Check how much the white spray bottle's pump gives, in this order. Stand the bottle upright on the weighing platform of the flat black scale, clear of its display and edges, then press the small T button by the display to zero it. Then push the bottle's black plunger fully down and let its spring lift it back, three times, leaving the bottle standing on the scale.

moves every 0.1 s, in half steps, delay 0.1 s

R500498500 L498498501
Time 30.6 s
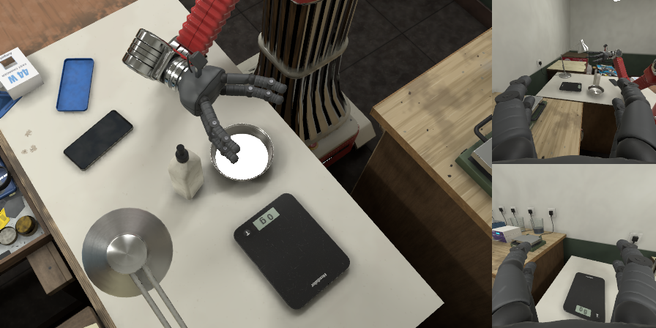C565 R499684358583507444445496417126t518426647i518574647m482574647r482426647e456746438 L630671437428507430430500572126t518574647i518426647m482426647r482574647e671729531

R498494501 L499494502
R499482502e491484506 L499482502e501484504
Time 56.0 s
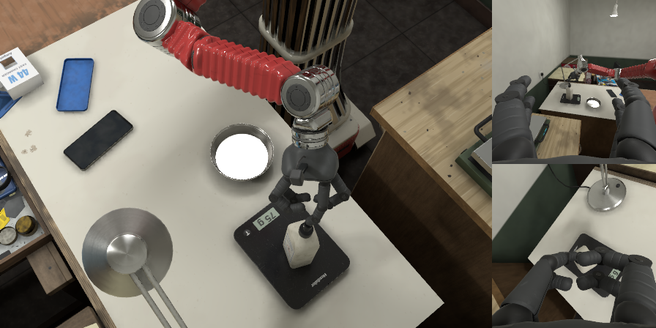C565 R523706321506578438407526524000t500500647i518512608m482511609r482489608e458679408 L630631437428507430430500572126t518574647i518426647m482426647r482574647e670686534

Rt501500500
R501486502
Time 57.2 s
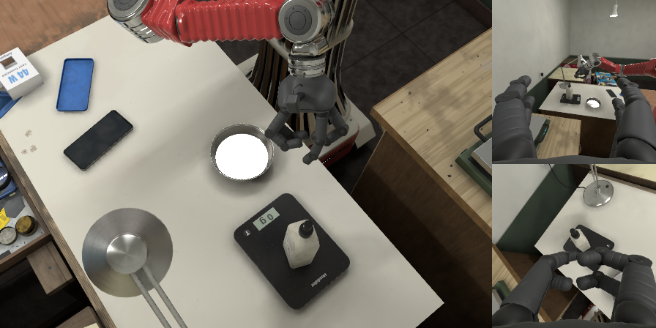C565 R521689345506578437407527524000t501500647i518512608m482511609r482489608e447672411 L630631437428507431430500572126t518574647i518426647m482426647r482574647e670686534

R497494513
hold
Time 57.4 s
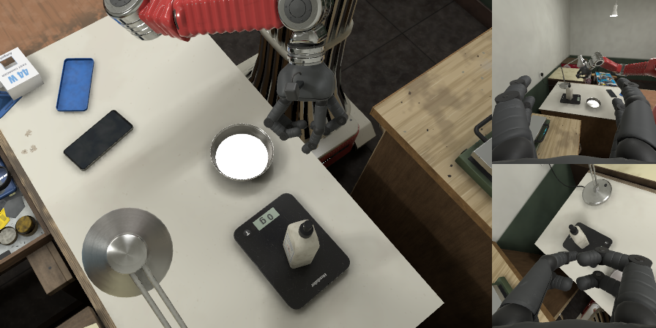C565 R521687348506578437407527524000t501500647i518512608m482511609r482489608e446671412 L630631437428507431430500572126t518574647i518426647m482426647r482574647e670686534

hold
Rr500500501
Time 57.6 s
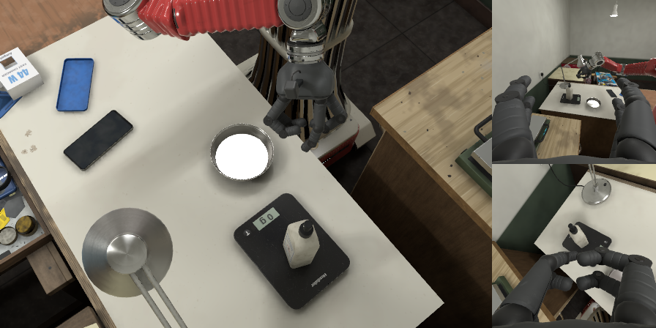C565 R521687348506578438407526524000t501500647i518512608m482511609r482489608e446671412 L630631437428507430430500572126t518574647i518426647m482426647r482574647e670686534

Rt502489504i500503511m500503511r500496511
Rt506468507i500519531m500520531r500480531
Rt511445505i500546538m500546538r500454538
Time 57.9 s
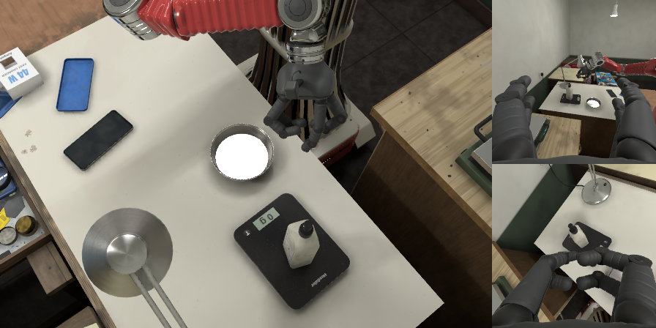C565 R521687348506578438407526524000t501498648i518512610m482512610r482489610e446671412 L630631437428507430430500572126t518574647i518426647m482426647r482574647e670686534

Rt514444499i500556527m500556527r500444527
Rt510459494i500541510m500542510r500458510
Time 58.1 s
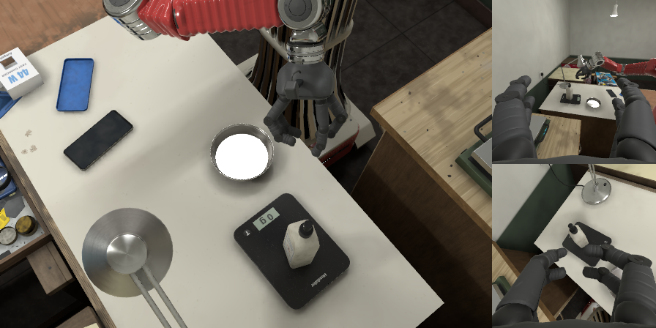C565 R521687348506578438407526524042t506471654i518528637m482528638r482472637e446671412 L630631437428507430430500572126t518574647i518426647m482426647r482574647e670686534

Rt506476493i500522500m500522500r500478500
Rt504488495i500509498m500509498r500491498
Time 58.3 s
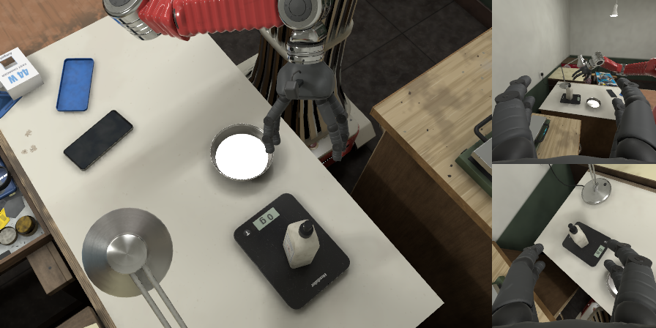C565 R521687348506578438407526524111t515438651i518565648m482565648r482435648e446671412 L630631437428507430430500572126t518574647i518426647m482426647r482574647e670686534

Rt503494498r500495499
hold
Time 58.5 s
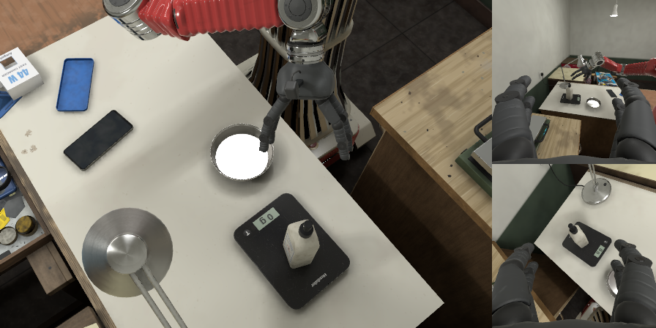C565 R521687348506578438407526524126t517428647i518572647m482572647r482429647e446671412 L630631437428507430430500572126t518574647i518426647m482426647r482574647e670686534

hold
hold
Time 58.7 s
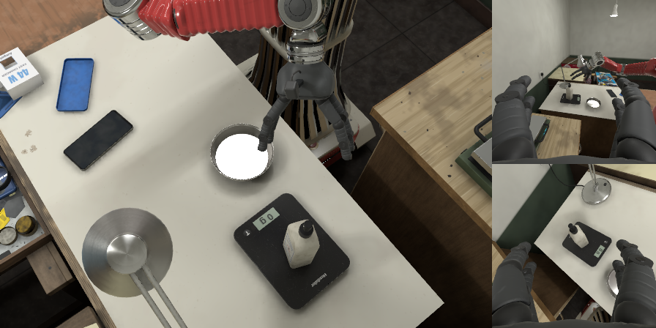C565 R521687348506578438407526524126t518426647i518573647m482573647r482427647e446671412 L630631437428507430430500572126t518574647i518426647m482426647r482574647e670686534

hold
hold
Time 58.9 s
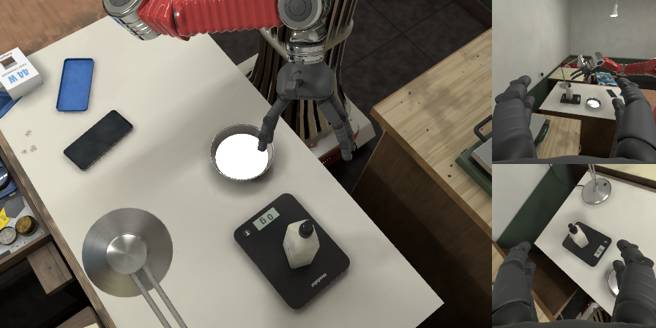C565 R521687348506578438407526524126t519426647i518574646m482574647r482426647e446671412 L630631437428507430430500572126t518574647i518426647m482426647r482574647e670686534

hold
hold
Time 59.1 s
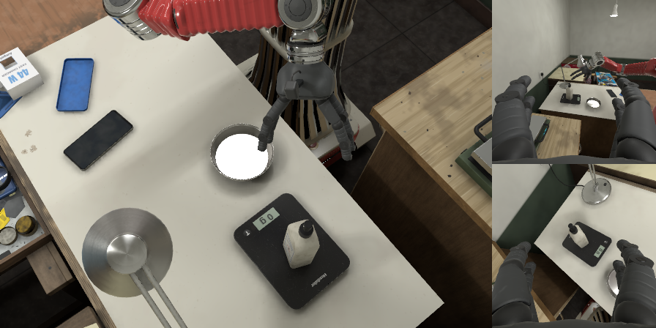C565 R521687348506578438407526524126t519426647i518574646m482574647r482426647e446671412 L630631437428507430430500572126t518574647i518426647m482426647r482574647e670686534

hold
hold
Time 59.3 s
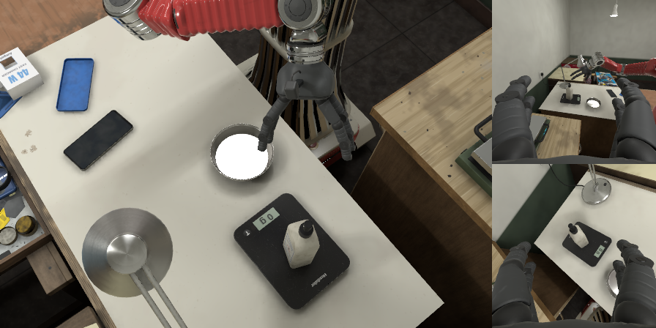C565 R521687348506578438407526524126t519426647i518574646m482574647r482426647e446671412 L630631437428507430430500572126t518574647i518426647m482426647r482574647e670686534

done
